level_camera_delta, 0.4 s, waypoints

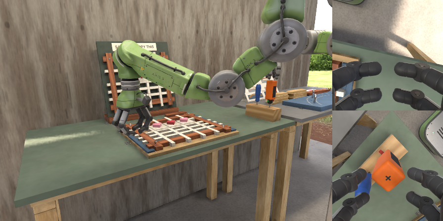R 587 119 1221, -2 100 0, -24 0 -97, 52, tips 19 -34 146, 18 34 146, -18 34 147, -18 -34 147. L -116 244 684, -1 100 0, -74 0 -67, 14, tips 19 15 131, 18 -15 131, -18 -15 131, -18 15 130. Base. Camera 1210, -1 24 97, 100 3 0

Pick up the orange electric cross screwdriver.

R501506500500499499499t500500500i500500500m500500500r500500500 L499500500500500500501t500500500i500500500m500500500r500500500 B500500500
